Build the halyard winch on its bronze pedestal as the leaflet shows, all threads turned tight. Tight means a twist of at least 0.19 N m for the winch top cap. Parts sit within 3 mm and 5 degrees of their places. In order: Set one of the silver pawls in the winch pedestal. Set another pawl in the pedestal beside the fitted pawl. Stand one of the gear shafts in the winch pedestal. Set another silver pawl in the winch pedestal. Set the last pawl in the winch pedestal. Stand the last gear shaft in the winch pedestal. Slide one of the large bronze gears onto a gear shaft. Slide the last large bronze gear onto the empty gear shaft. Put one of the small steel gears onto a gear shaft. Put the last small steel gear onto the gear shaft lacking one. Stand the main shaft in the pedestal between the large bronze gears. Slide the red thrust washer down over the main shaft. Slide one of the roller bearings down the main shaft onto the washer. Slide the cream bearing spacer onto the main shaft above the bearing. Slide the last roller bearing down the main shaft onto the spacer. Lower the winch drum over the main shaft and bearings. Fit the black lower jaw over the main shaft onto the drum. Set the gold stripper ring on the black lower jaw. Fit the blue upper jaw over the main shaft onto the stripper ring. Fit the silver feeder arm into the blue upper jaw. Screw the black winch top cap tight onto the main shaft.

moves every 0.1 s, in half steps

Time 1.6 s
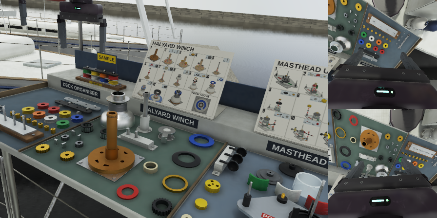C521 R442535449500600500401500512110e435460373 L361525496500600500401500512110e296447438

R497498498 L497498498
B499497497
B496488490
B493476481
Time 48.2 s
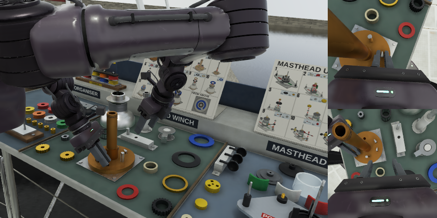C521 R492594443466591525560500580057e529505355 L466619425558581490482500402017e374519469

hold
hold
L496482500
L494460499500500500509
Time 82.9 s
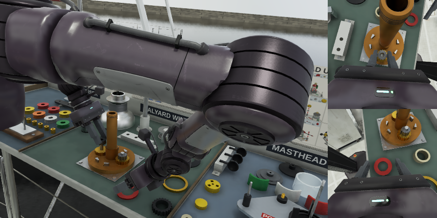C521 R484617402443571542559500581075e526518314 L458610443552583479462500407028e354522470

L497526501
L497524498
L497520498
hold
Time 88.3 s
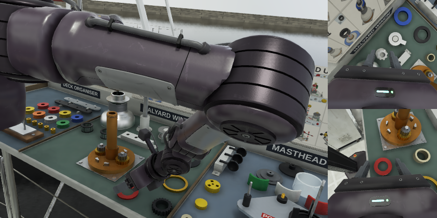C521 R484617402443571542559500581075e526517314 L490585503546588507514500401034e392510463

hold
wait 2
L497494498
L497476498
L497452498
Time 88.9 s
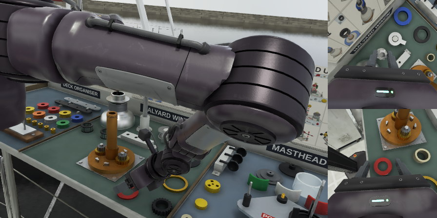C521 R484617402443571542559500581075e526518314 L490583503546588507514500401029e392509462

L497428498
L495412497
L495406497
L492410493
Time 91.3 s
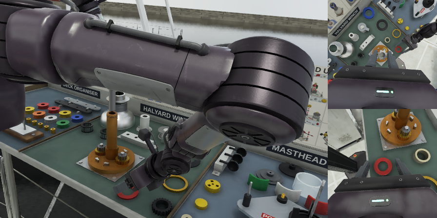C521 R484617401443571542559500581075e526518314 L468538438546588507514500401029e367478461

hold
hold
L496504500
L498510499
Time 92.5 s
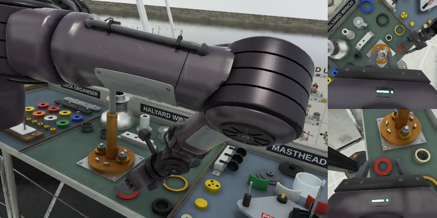C521 R484617402443571542559500581075e526518314 L468560439547588507514500401029e369488465

L495564497
L497562498e512528507
L496556500e510528506
L496550500e509526505
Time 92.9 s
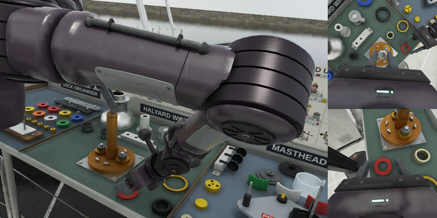C521 R484617402443571542559500581075e526518314 L468574438547588507515500401029e372495467

L497534498
L497516498
L497504498
hold
hold
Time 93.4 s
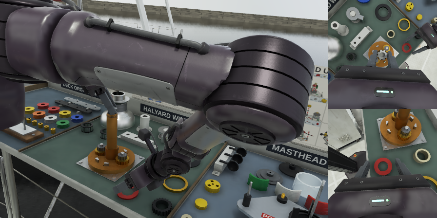C521 R484617401443571542559500581075e526518314 L468578439547588507515500401029e372498468

R498510499500502500500 L497500498500500500510
R497520501 L497500498500500500507
R497524501
R498524499500500500480e505514519
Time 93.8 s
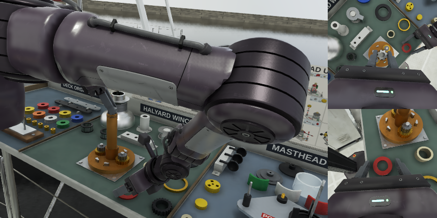C521 R484621402443571542560500580075e527519316 L468578438547588507515500401029e372498468

R498516499e500514507
Re501506503
R496500500500500500500
R497500501
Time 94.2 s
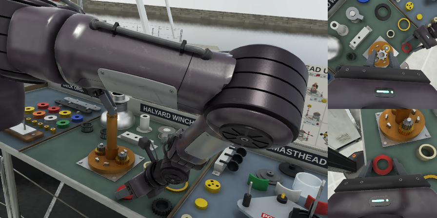C521 R484623402443570543560500580061e527520317 L468578438546588507514500401036e373498468

hold
R497500501500500500492 L497494501
L496478500
L493462500500500500525
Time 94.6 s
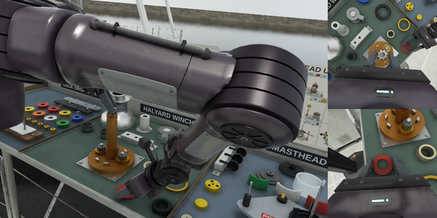C521 R484623402443570543560500580061e527520317 L468577438546588507515500401036e372497468

L471476510
R497496498 L444502525499502502500
R497478498 L423526536
R495454504 L416542541499500502500e413520506
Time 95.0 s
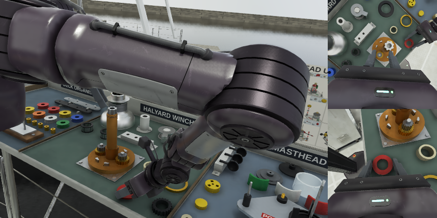C521 R484621402443570543560500580061e527519316 L458576443546589506514500401043e360497469

R492432514 L413554541
R486414527 L414560544501500503500
R480402537 L415566545
R477394547501500503500 L416568548500500504500
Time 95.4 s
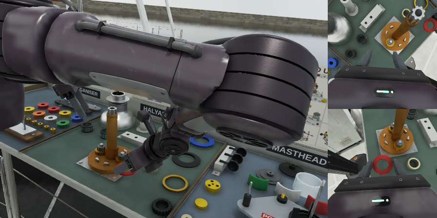C521 R482603407443570543560500580061e525517311 L439589453544589506514500401061e340505468

R474392552 L419566547
R473396554502500501500 L423562543
R468402558502500501500 L432556536499500502500
R466412561 L445544530e467510485
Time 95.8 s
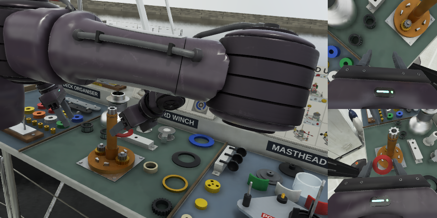C521 R476581419443569544561500580061e527514316 L423603463543590506514500401061e324512462

R463436566e521478575 L469524517e488504493
R463458571 L491506504502498501500
R464484569499500497500
R464504560
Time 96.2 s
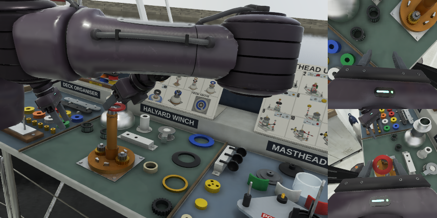C521 R468571435443570543560500580061e531510333 L419607465542591506515500401061e322512461

R477506535
R491500511
hold
hold
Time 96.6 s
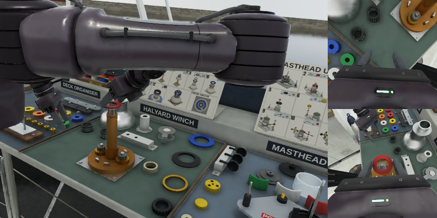C521 R465572440443570543560500580061e531511339 L419607465542591506515500401061e322512461

hold
hold
L499500502
L501500503
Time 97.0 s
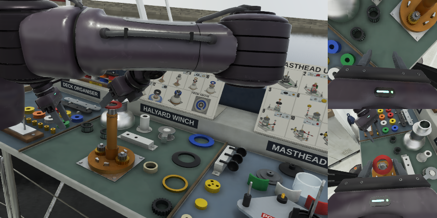C521 R465572440443570543560500580061e531511339 L419607465542591506515500401061e322512461

hold
L501500498
hold
hold
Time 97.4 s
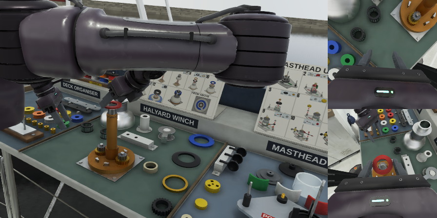C521 R465572440443570543560500580061e531511339 L419607466542591506515500401061e322512461

R500508496
R504518493499498497500
R503526495
R499528497500500500500
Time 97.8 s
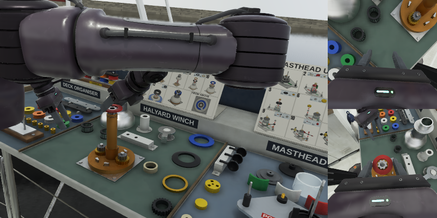C521 R466576439444571542560500580061e531511340 L419607466542591506515500401061e322512461

R499526497
R499524497
R498534499500500500504
R498556499
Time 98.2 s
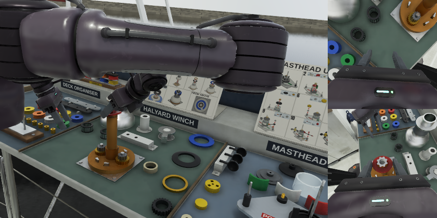C521 R466580439443570543559499580060e531513340 L419607465542591506515500401061e322512461

R499578497
R499584497
R497578498
R499562497e498516520
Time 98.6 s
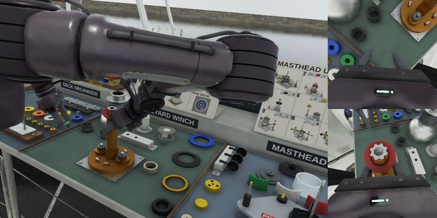C521 R466597440443571542560500580054e531519344 L420607466542591506515500401061e322512461

R497534494
hold
hold
hold
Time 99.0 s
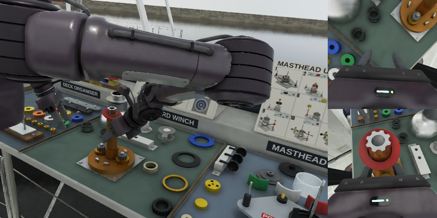C521 R466602439443571542560500580054e531520345 L419607466542591506515500401061e322512461

R500500500500500500521
hold
hold
R498498496
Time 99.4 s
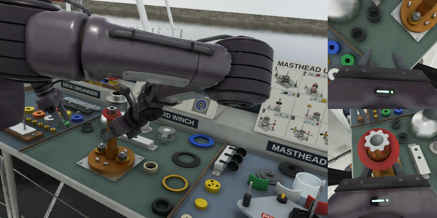C521 R466602439443571542560500580054e531520346 L419607466542591506515500401061e322512461

hold
hold
hold
R498490499502500504500
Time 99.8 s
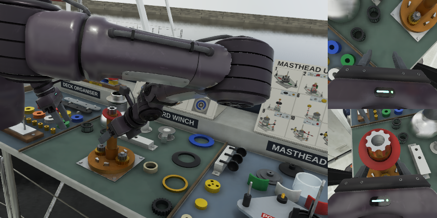C521 R466602439443571542560500580075e531520345 L419607466542591506515500401061e322512461

R499478497505500508500
R501464498506500513500
R501452498509500517500
R499446497509500519500
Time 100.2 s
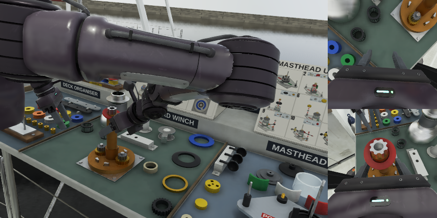C521 R466594439437563545560502580075e531519340 L419607466542591506515500401061e322512461

R498444499510500522500
R498450499509500519500
R500458500509500517500
R500468500506500513500
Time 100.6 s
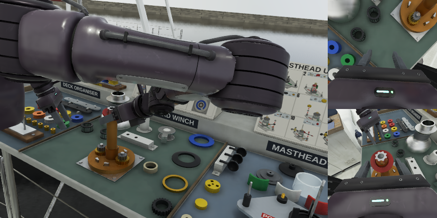C521 R466584439429550549559505580075e531519334 L419607466542591506515500401061e322512461

R499478497505500508500
R498488496502500504500
R498496499
hold
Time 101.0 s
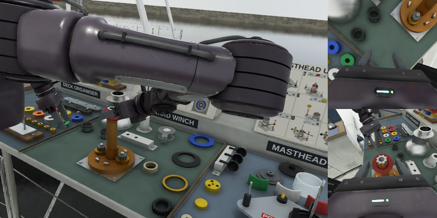C521 R466581439427546550559506580075e531519333 L419607466542591506515500401061e322512461

hold
hold
hold
R498498496
hold
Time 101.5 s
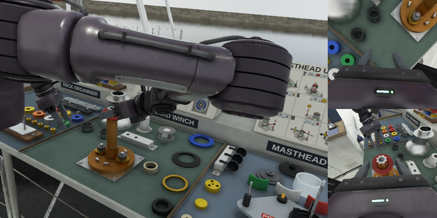C521 R466581439427546550559506580075e531519333 L419607466542591506515500401061e322512461

R498498496
hold
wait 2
R500500500500500500480
hold
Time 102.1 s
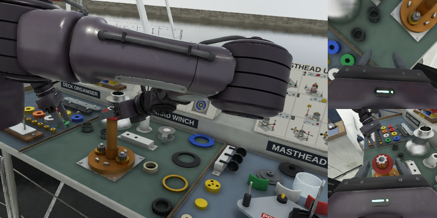C521 R466581439427546550559506580075e531519333 L419607466542591506515500401061e322512461

hold
R499498497
hold
hold
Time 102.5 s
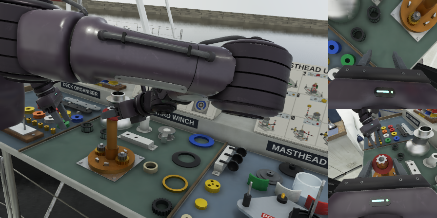C521 R466581439427546550559506580061e531519333 L419607466542591506515500401061e322512461

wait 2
R498498499499500497491
R498496499496500491500
R498496499493500484500
R497496498490500478500
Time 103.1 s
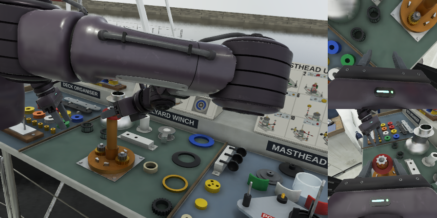C521 R466581439430552549559504580061e531518334 L419607466542591506515500401061e322512461

R497496498487500474500
R498496499486500473500
R498498499487498474500
Re501482526
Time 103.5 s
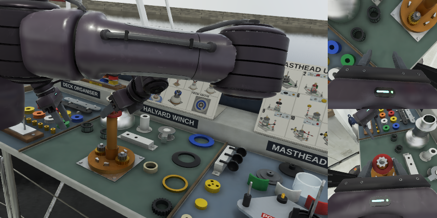C521 R466580439442569543560500580061e531514340 L419607466542591506515500401061e322512461

R498498499498500496500
hold
hold
R499506497
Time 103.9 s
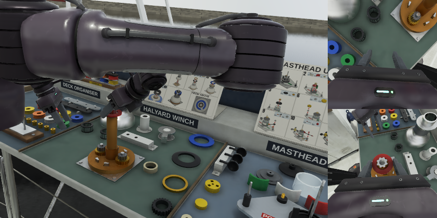C521 R466580439443571542560500580061e531513341 L419607466542591506515500401061e322512461

R499514497
R499524497
R499532497
R499548497
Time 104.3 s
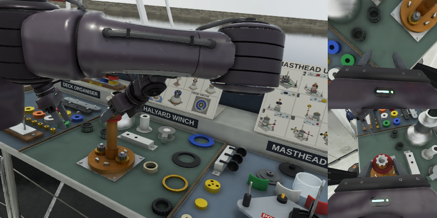C521 R466585439443571542560500580061e531515341 L419607466542591506515500401061e322512461

R498562499
R498568499
R499568497
R499566497
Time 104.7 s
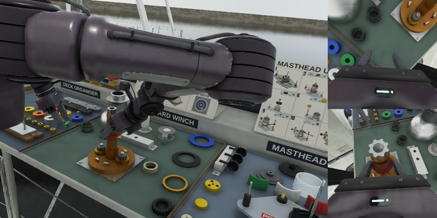C521 R466600439443571542559500580061e531520345 L419607466542591506515500401061e322512461

R499562497
R499544497
R499524497
R499510497
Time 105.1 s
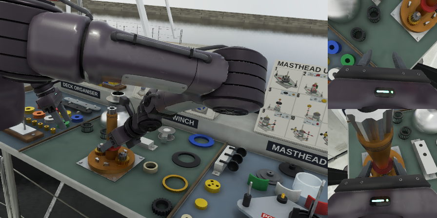C521 R466610439443571542560500580061e530524348 L419607466542591506515500401061e322512461

hold
hold
hold
R499500497498500499510
R499500497498500499508
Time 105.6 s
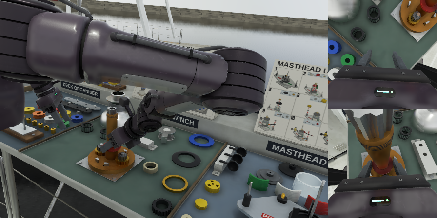C521 R466610439443571542560500580061e530524348 L419607466542591506515500401061e322512461

hold
hold
hold
hold
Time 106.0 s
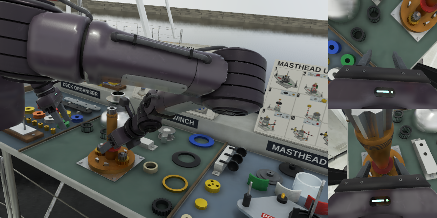C521 R466611439443571542560500580069e530524348 L419607466542591506515500401061e322512461

R498486499
R498466499
R513460489502496501500e504478486
R537472473503486502500e504476477
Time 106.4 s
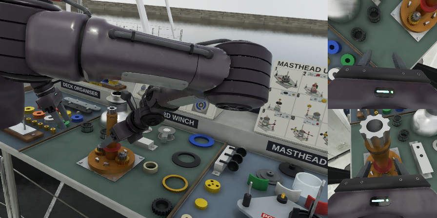C521 R468604438442570541557500582069e531522345 L419607466542591506515500401061e322512461

R553484478503480502492
R562492502502480504500
R556500535501482503500
R540504563499486502500
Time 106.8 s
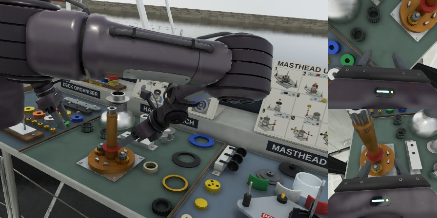C521 R480604441435568533545500589062e531519347 L420607465542591506515500401061e322512461

R512508582500494500500
R484510590
R458514591501506498500
R436516588501512498500
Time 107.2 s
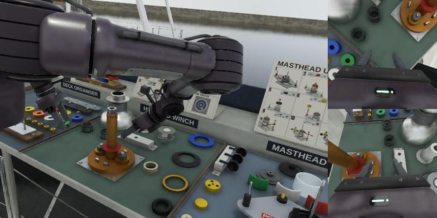C521 R476607461435569533546500589061e526522366 L419607466542591506515500401061e322512461

R421518583499516497500
R412520578499518497500
R414518570499518497500
R420516560500518496500
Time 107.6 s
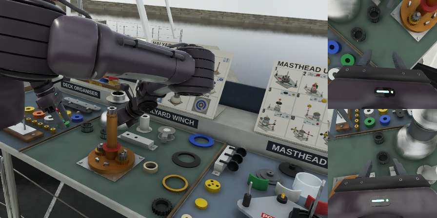C521 R457611478441570540556500583061e517529381 L419607466542591506515500401061e322512461

R444510539499514497500
R475504515
hold
hold
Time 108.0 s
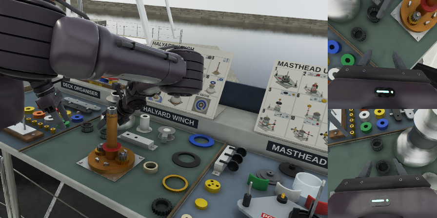C521 R452612482443571542560500580061e513531386 L419607466542591506515500401061e322512461

hold
hold
R499508497
R500518496
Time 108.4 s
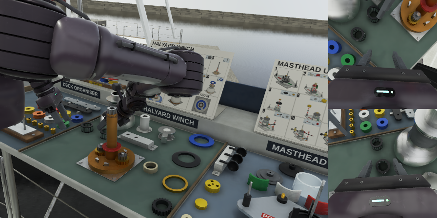C521 R452614482443571542560500580061e513532386 L419607466542591506515500401061e322512461

R500528496
R499534497
R500534496501500498500
R500528496501500498475
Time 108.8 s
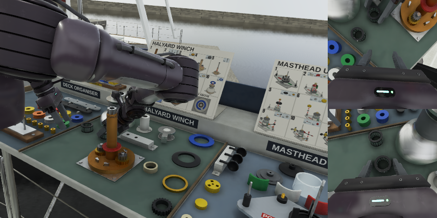C521 R452621482444571542560499580061e511535387 L419607466542591506515500401061e322512461

R501516498
hold
hold
hold
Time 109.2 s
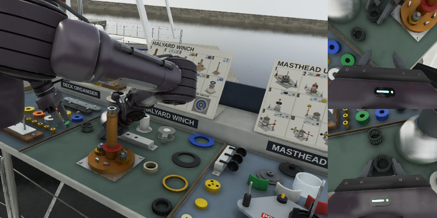C521 R452622482444571543560499580049e510536387 L419607466542591506515500401061e322512461

hold
hold
hold
R501494498
R501476498
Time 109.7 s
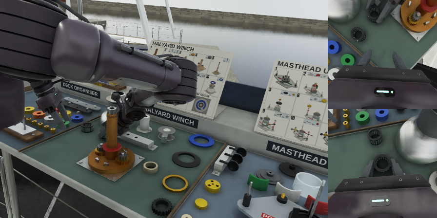C521 R452622482444571543560499580048e510536387 L419607466542591506515500401061e322512461

R500454496
R496428486499502497500
R494408475496506495500
R498396464494506494500
